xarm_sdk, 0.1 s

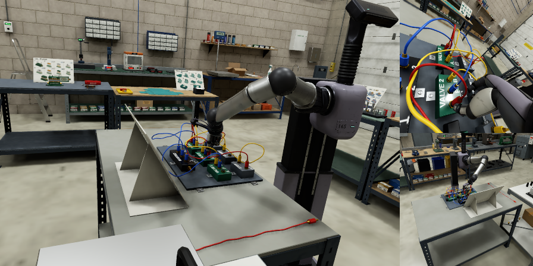R -29 -520 91, -9 -15 -98, -87 50 0, 12, tips 13 22 105, 13 57 106, 5 36 61, -8 34 55. Base. Camera 1104 -745 503, -95 15 -29, 13 99 8
arm.set_servo_cartesian([-29.1, -520.3, 90.9, 179.7, -10.2, -120.0])
arm.set_gripper_position(129)
arm.move_thumb(12.7, 21.6, 104.9)
arm.move_index(12.5, 57.1, 105.6)
arm.move_middle(5.4, 35.7, 61.3)
arm.move_ring(-8.1, 33.9, 55.2)
base.move(0.0, 0.0, 0.0)

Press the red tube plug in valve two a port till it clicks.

arm.set_servo_cartesian([-29.5, -520.0, 91.1, 179.7, -10.2, -120.0])
arm.set_gripper_position(42)
arm.move_thumb(12.7, 27.6, 104.9)
arm.move_index(13.5, 51.1, 105.6)
arm.move_middle(5.4, 36.6, 62.9)
arm.move_ring(-8.1, 33.8, 55.2)
base.move(-0.1, 0.0, 0.0)
